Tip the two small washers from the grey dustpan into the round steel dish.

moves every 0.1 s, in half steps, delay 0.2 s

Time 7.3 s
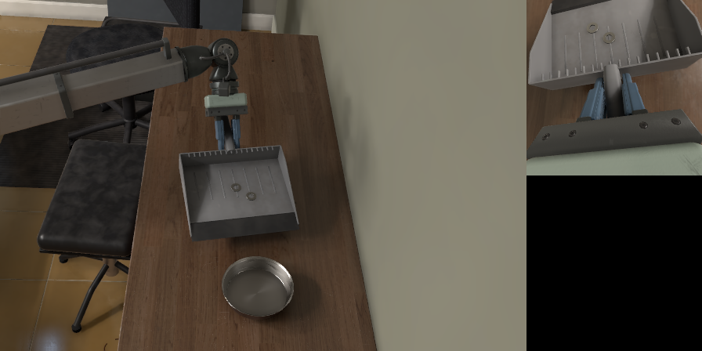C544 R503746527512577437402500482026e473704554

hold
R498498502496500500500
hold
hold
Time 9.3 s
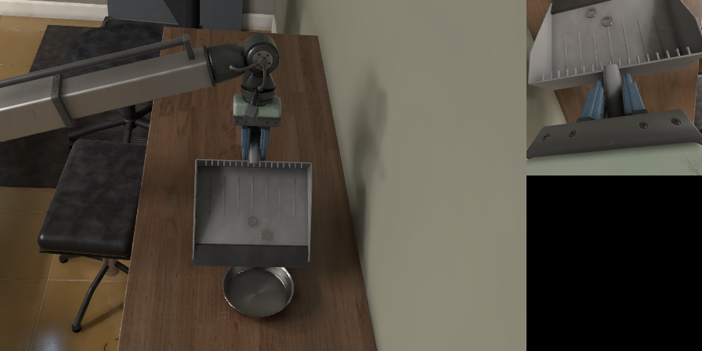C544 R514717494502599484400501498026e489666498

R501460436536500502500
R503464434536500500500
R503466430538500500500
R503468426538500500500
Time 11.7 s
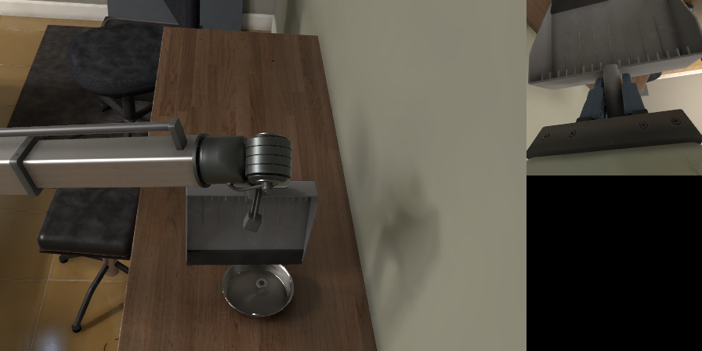C544 R510698460496585553400500492026e488655438

R473514590464490496500
R475520590462488494500
R475526590464488494500
R475534592464488492500
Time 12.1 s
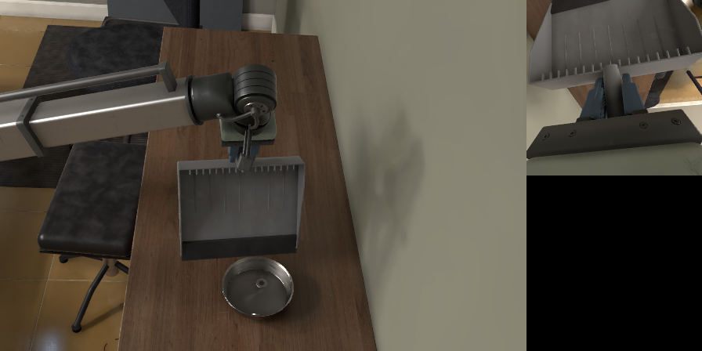C544 R505700479496596527401500484026e482653468

R475542592464490492500
R477544590466490492500
R477546592466490492500
R477548590466490490500
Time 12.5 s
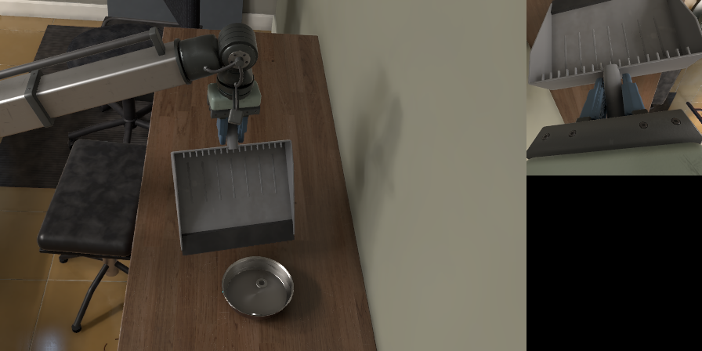C544 R499708498501600501403501476026e474659499

R477552588468490490500
R477554592468488490500
R479554588468490490500
R477556588470490488500
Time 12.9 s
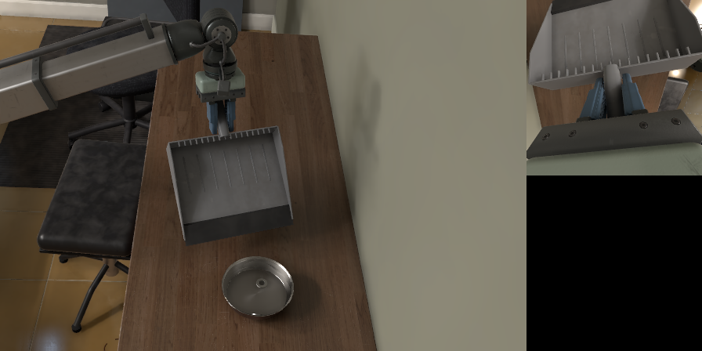C544 R495718517509597477405501468026e465671528

R479558586472490488500
R479560586472490488500
R479562586474490488500
R479564584476490488500
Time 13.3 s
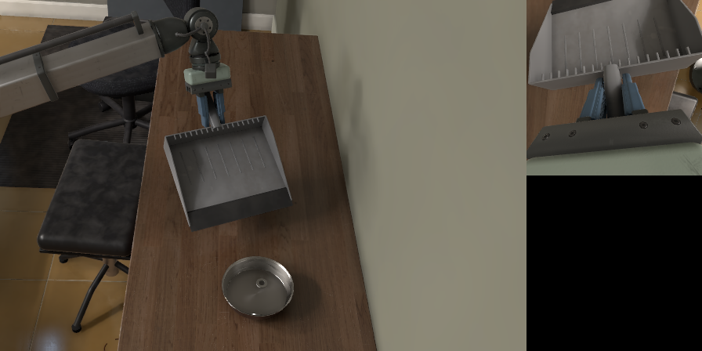C544 R490731536519588457408501461026e455687554

R481570582476492490500
R483574578478492490500
R485576568482492492500
R488572552488494494500
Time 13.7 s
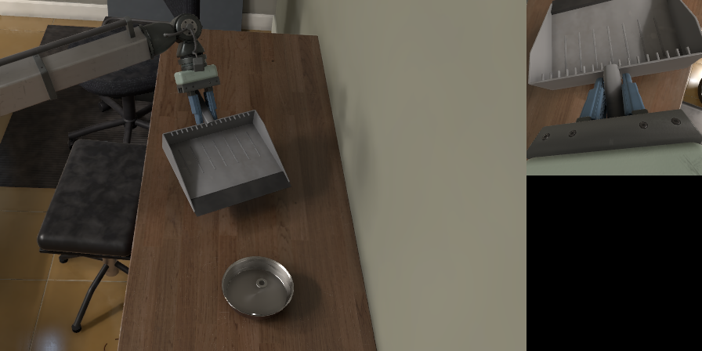C544 R486745553529577444411501455026e447706575

R492566536492496496500
R494556520
R498536508
R500522502
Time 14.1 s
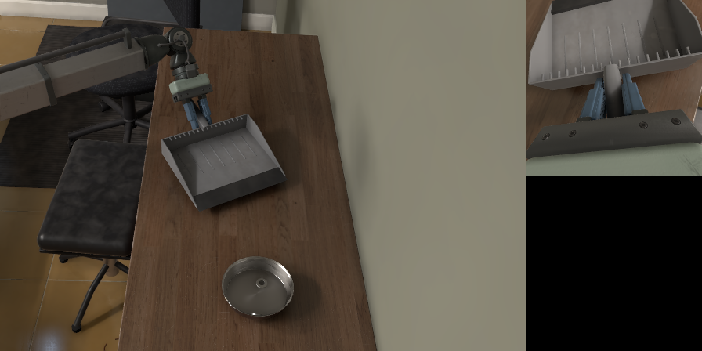C544 R484760563535572440413501451026e443721584

R500510500
hold
hold
R500500500
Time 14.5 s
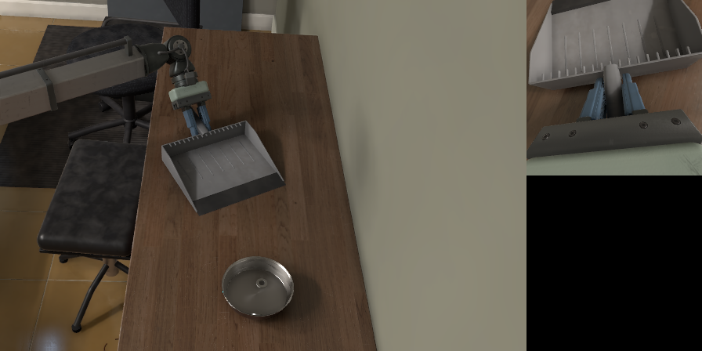C544 R484764564535571439413501451026e443723585

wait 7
R500500500500500500510
hold
hold
hold
hold
hold
R500496502500500500522
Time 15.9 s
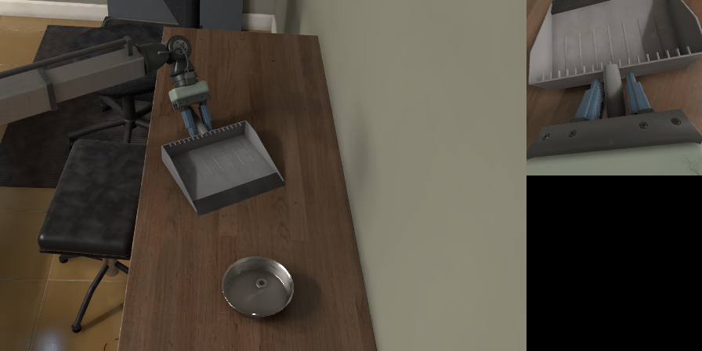C544 R484764564535571439413501451036e443723585

R496478508
R490454516500500498521
R484426526
R480412532500500500511
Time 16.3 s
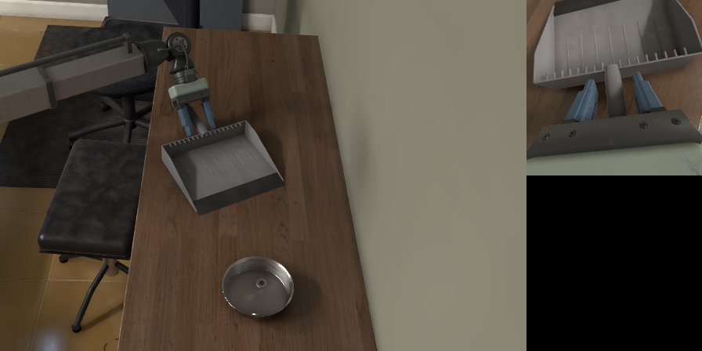C544 R483759565535571439413501451063e442719586

R482416532
R488438522
R494466512
hold
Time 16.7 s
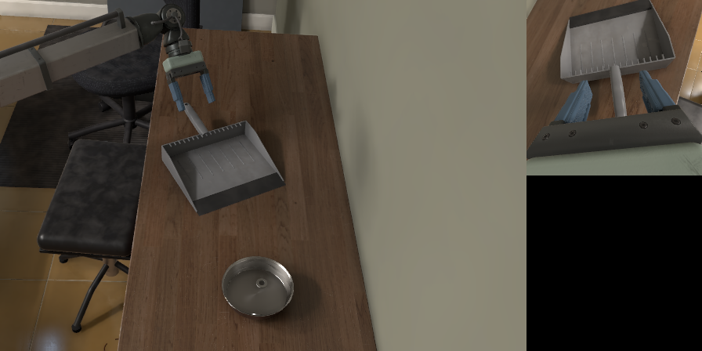C544 R479743571535571439413501451074e439704592

R500500500
hold
hold
hold
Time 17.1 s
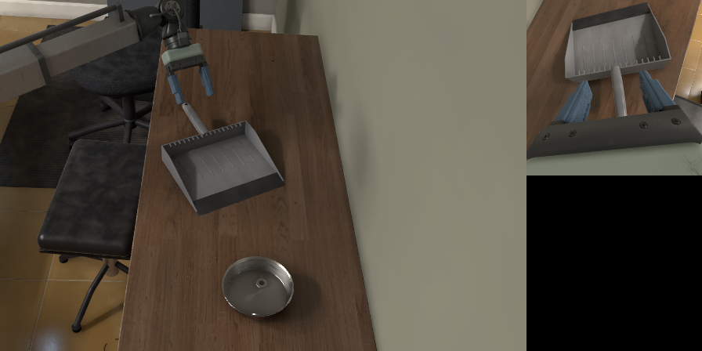C544 R479741572535571439413501451074e439703592

hold
hold
hold
hold
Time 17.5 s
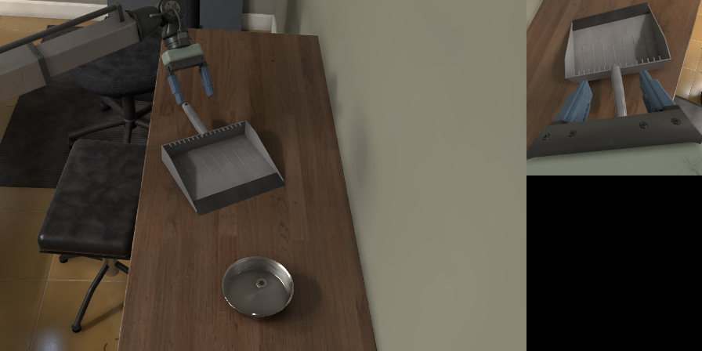C544 R479741572535571439413501451074e439703592

hold
hold
hold
hold
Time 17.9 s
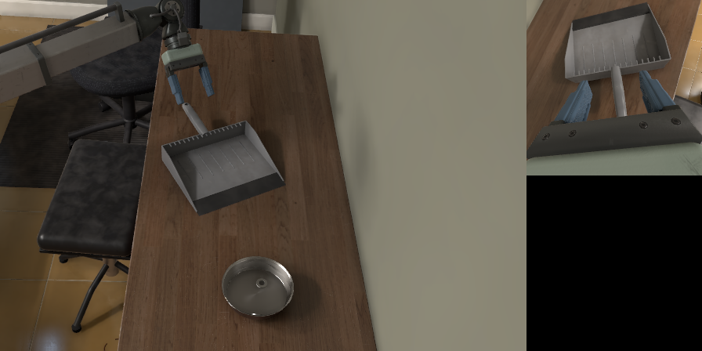C544 R479741572535571439413501451074e439703592

done
